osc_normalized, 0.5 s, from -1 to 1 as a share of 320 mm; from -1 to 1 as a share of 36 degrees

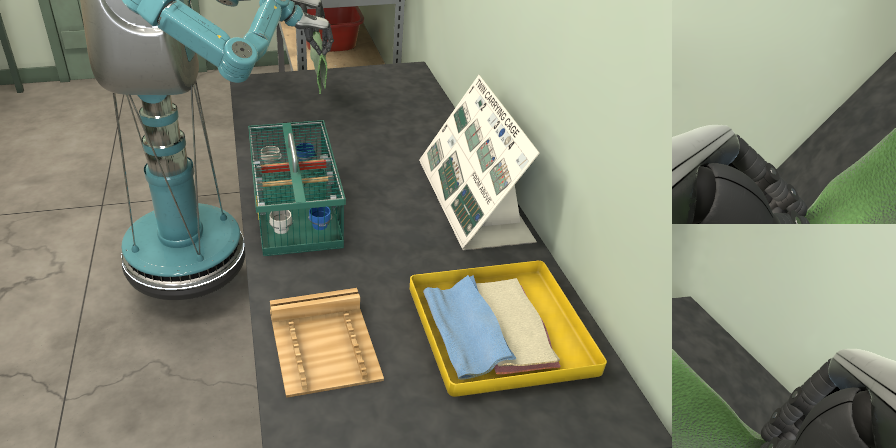R 548 -99 1014, 22 0 -98, 98 4 22, 0, tips 15 36 124, 21 51 126, 6 49 126. L 548 96 1014, 21 -1 -98, -98 3 -21, 0, tips 16 -37 125, 22 -51 126, 5 -50 125. Base. Camera 297 -2106 1855, 11 79 -60, 99 -15 -1

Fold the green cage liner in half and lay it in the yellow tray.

[0.235, 0.005, 0.014, 0.003, -0.022, 0.000, 1.00, 0.000, 0.000, 0.000, 0.000, 0.000, 0.000, 0.000, 0.000, 0.000, 0.235, 0.004, 0.013, 0.004, -0.025, 0.000, 1.00, 0.000, 0.000, 0.000, 0.000, 0.000, 0.000, 0.000, 0.000, 0.000, 0.000, 0.000, 0.000]
